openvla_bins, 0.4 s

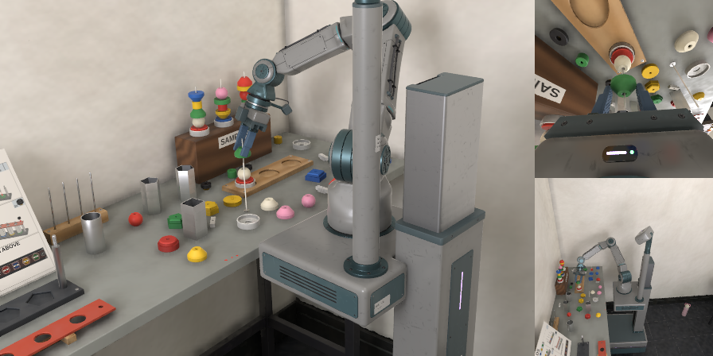R -72 -79 1934, -34 92 20, 38 33 -86, 43. Base. Camera 789, -5 -92 -39

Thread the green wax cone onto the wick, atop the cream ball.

129 150 137 128 128 128 77 128 128 128
